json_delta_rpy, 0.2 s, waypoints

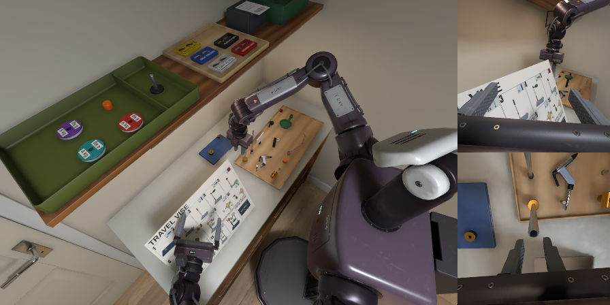R 503 -285 155, 0 0 -100, -97 23 0, 29. L 480 112 277, 28 -96 -8, -96 -28 3, 110. Base. Camera 272 276 988, 27 -52 -81, -92 -40 -5

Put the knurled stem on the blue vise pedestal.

{"right": {"position": {"x": -7.5, "y": -20.4, "z": -5.6}, "rotation": {"roll": 0.1, "pitch": 0.0, "yaw": 0.0}}, "left": {"position": {"x": 0.0, "y": -0.1, "z": 0.1}, "rotation": {"roll": 0.0, "pitch": -0.1, "yaw": 0.0}}}
